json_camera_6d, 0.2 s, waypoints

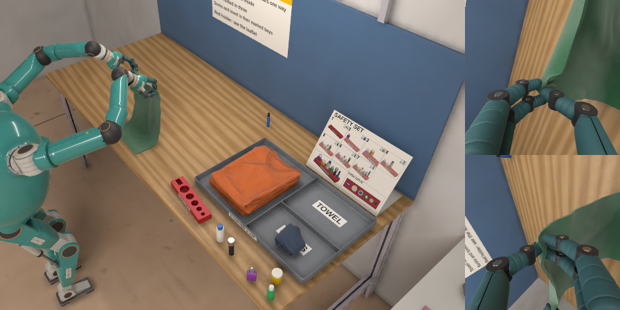R -371 -308 2072, 47 14 87, -62 75 22, 0, tips 0 -6 143, 12 7 145, -12 7 145. L -496 -424 2194, 65 30 70, -40 92 -2, 0, tips 0 5 143, 12 -9 146, -12 0 143. Base. Camera 1488, -1 -74 -68
{"right": {"position": [-0.371, -0.308, 2.072], "rotation": [0.626, 0.647, -0.436, -0.624, 0.750, 0.218], "gripper": 0.000, "thumb": [0.000, -0.006, 0.143], "index": [0.012, 0.007, 0.145], "middle": [-0.012, 0.007, 0.145]}, "left": {"position": [-0.496, -0.424, 2.194], "rotation": [0.648, 0.264, -0.715, -0.396, 0.918, -0.020], "gripper": 0.000, "thumb": [0.000, 0.005, 0.143], "index": [0.012, -0.009, 0.146], "middle": [-0.012, 0.000, 0.143]}, "base": [0.000, 0.000, 0.000]}

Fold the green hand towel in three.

{"right": {"position": [-0.341, -0.299, 2.107], "rotation": [0.630, 0.648, -0.429, -0.635, 0.747, 0.197], "gripper": 0.000, "thumb": [0.000, 0.009, 0.135], "index": [0.012, -0.005, 0.139], "middle": [-0.012, -0.006, 0.139]}, "left": {"position": [-0.466, -0.415, 2.229], "rotation": [0.653, 0.257, -0.713, -0.405, 0.913, -0.041], "gripper": 0.000, "thumb": [0.000, -0.011, 0.134], "index": [0.012, 0.009, 0.138], "middle": [-0.012, 0.006, 0.139]}, "base": [0.000, 0.000, 0.000]}
